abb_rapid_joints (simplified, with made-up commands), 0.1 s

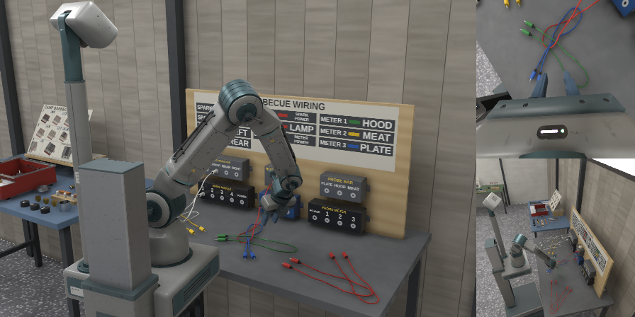R joints 87 34 47 125 13 34 -108, 401 -204 128, 32 42 -85, 80 -61 0, 32. Torso joints 550. Camera -1039 -737 773, 88 40 -27, 41 -91 -2
MoveAbsJ [86.5,34.4,46.7,125.5,13.0,34.2,-108.2], v10, fine, tool0;
g_MoveTo 32.2;
Set_torso [549.9];

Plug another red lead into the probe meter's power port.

MoveAbsJ [90.1,38.9,43.0,118.0,6.2,44.5,-116.8], v400, fine, tool0;
